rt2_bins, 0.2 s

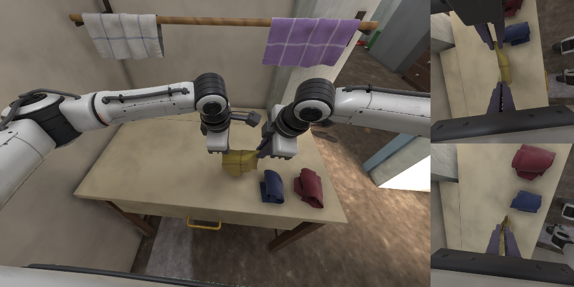R 487 -108 942, 28 14 -95, -96 0 -28, 12. L 488 8 941, 27 -14 -95, -96 1 -28, 3. Base. Head 6 49. Camera 148 8 1357, 66 7 -75, 10 -100 0

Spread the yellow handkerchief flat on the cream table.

0 123 128 117 129 122 128 243 123 128 117 127 124 128 245 128 128 128 128 128
